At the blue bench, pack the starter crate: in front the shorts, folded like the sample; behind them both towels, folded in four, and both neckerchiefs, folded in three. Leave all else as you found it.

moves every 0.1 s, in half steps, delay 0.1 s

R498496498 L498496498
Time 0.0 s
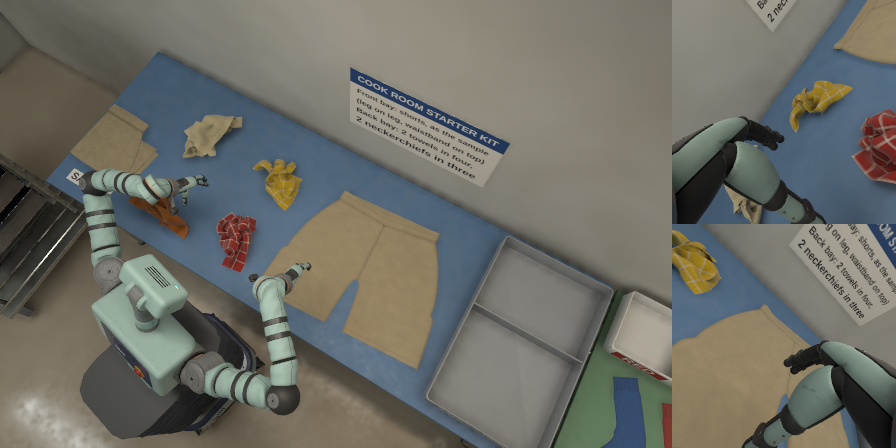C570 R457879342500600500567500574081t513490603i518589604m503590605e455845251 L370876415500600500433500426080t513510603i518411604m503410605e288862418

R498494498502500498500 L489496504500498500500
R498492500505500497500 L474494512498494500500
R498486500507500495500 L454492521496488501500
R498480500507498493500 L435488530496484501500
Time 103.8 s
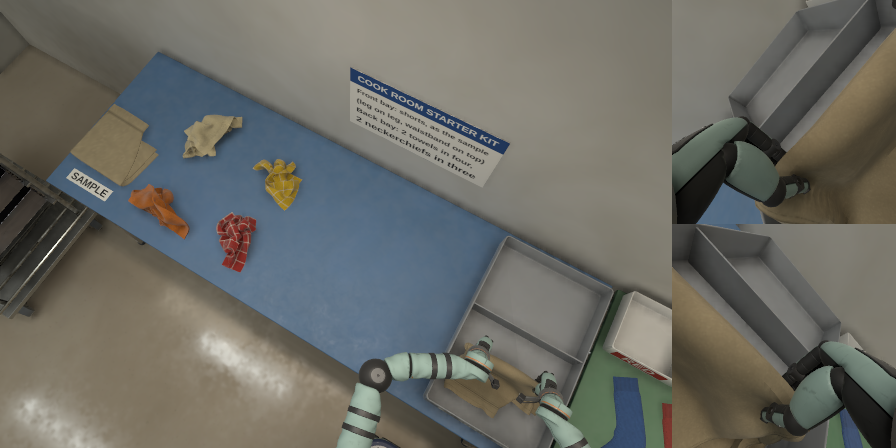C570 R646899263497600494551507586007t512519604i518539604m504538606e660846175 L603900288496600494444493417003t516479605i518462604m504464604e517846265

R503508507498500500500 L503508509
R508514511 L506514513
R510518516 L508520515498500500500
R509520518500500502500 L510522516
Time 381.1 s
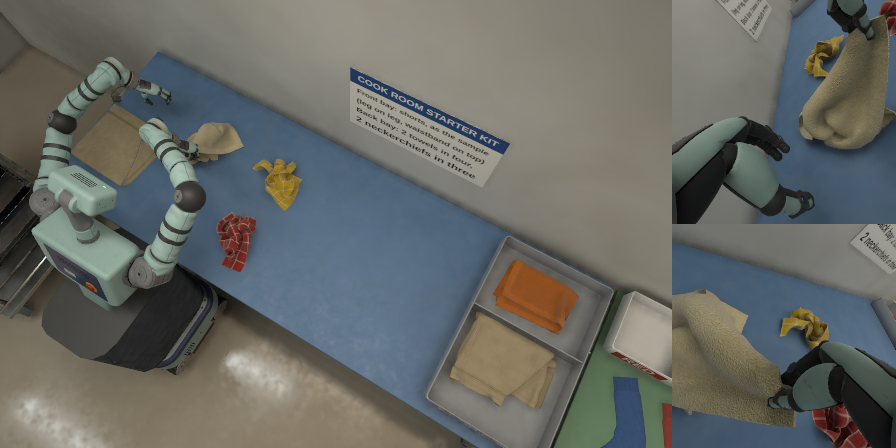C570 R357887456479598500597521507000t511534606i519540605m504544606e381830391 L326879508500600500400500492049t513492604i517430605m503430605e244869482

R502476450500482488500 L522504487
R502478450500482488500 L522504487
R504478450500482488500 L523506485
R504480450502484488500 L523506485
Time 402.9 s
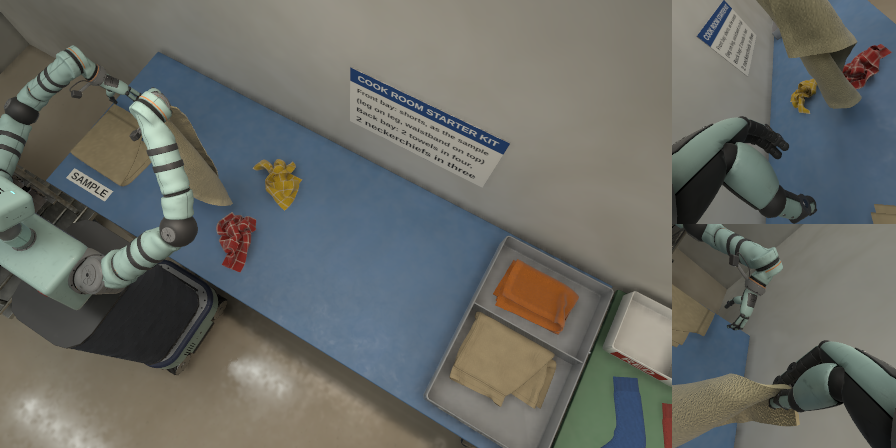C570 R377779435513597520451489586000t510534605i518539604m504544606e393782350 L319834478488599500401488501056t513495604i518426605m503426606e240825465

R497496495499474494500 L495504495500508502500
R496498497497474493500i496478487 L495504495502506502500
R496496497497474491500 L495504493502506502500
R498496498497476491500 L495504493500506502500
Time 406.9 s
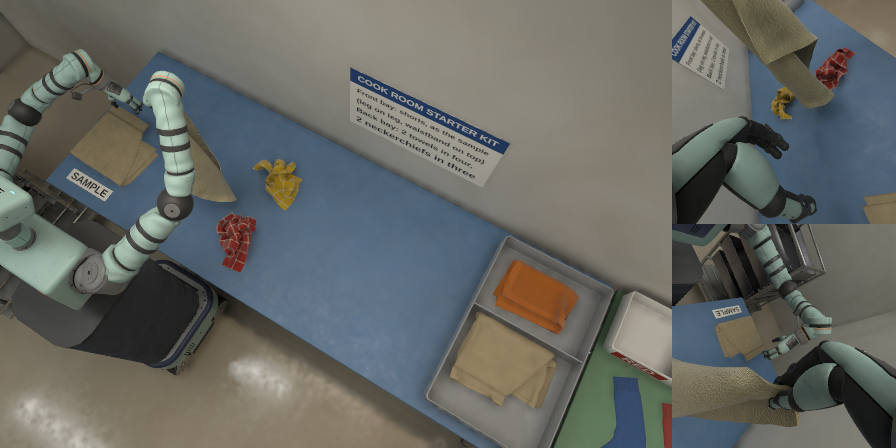C570 R377779435516596525407506536000t510534605i518539605m504544606e387788369 L318839476483599503403483518056t513495604i518426605m503426606e242827464

hold
hold
hold
hold
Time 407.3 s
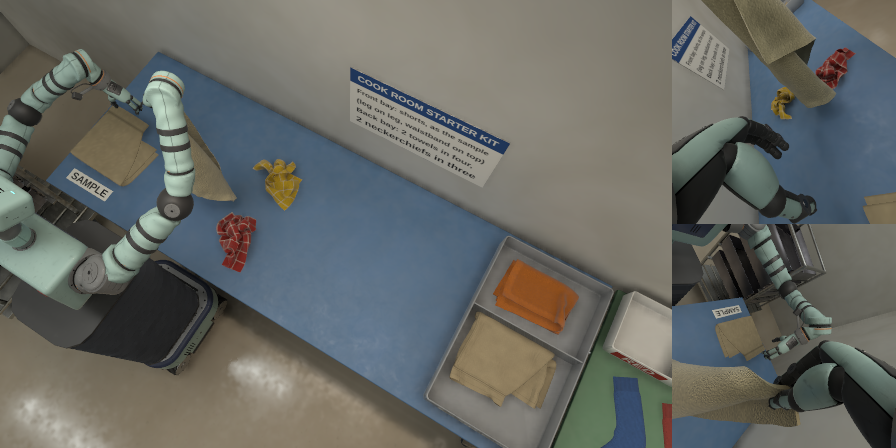C570 R377779435516596525407506536000t510534605i518539605m504544606e387788369 L318839476483599503403483518056t513495604i518426605m503426606e242827464

hold
hold
hold
hold
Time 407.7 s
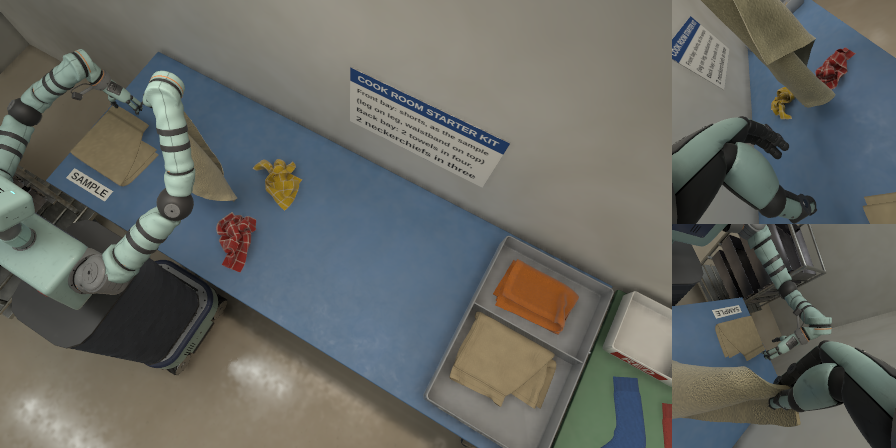C570 R377779435516596525407506536000t510534605i518539605m504544606e387788369 L318839476483599503403483518056t513495604i518426605m503426606e242827464

hold
hold
hold
hold
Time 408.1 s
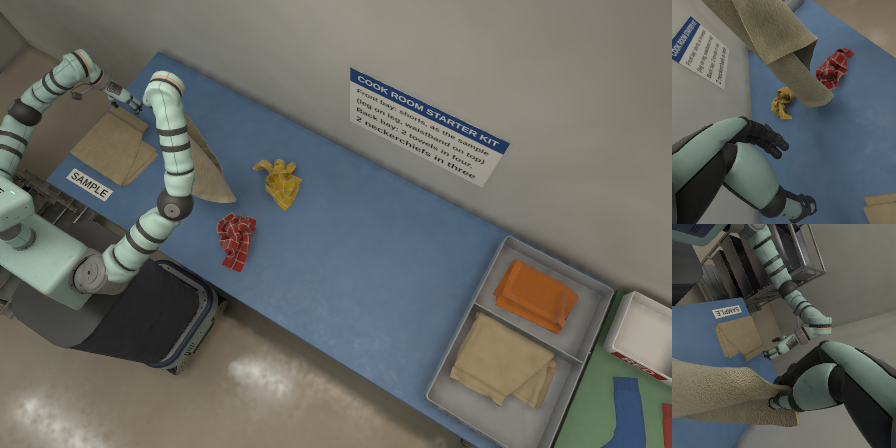C570 R377779435516596525407506536000t510534605i518539605m504544606e387788369 L318839476483599503403483518056t513495604i518426605m503426606e242827464

hold
hold
hold
hold
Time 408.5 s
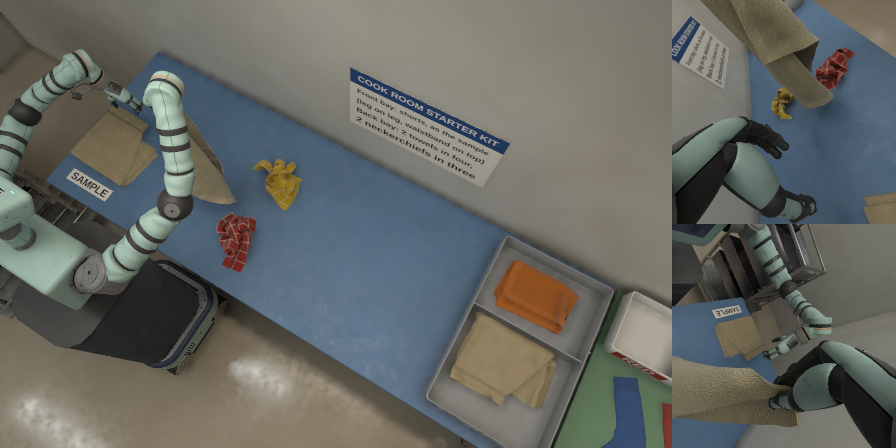C570 R377779435516596525407506536000t510534605i518539605m504544606e387788369 L318839476483599503403483518056t513495604i518426605m503426606e242827464

hold
hold
hold
hold
hold
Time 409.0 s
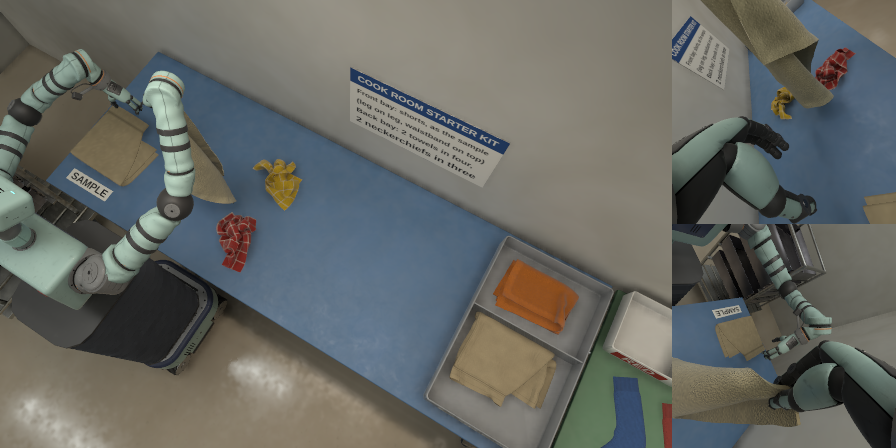C570 R377779435516596525407506536000t510534605i518539605m504544606e387788369 L318839476483599503403483518056t513495604i518426605m503426606e242827464

hold
hold
hold
hold
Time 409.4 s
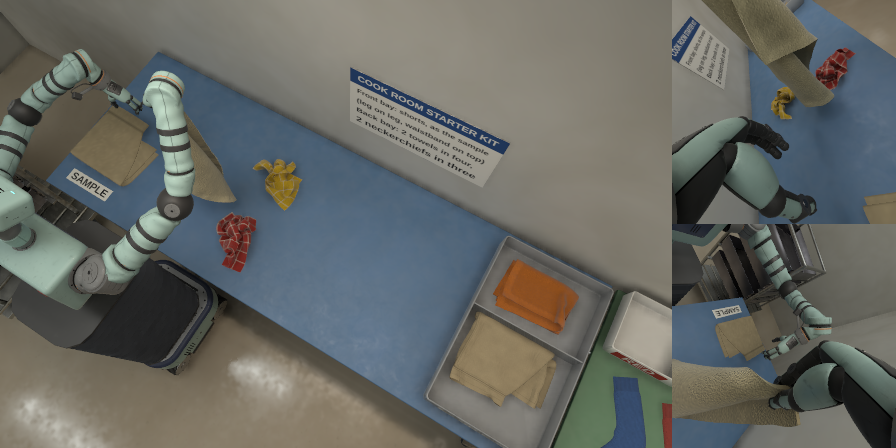C570 R377779435516596525407506536000t510534605i518539605m504544606e387788369 L318839476483599503403483518056t513495604i518426605m503426606e242827464

hold
hold
hold
hold
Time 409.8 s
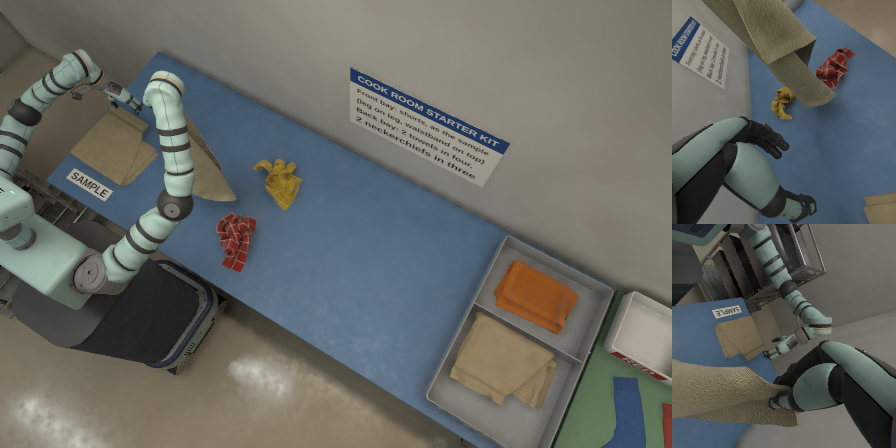C570 R377779435516596525407506536000t510534605i518539605m504544606e387788369 L318839476483599503403483518056t513495604i518426605m503426606e242827464

hold
hold
hold
L513496494500498500500t500494500i500504500m500504499
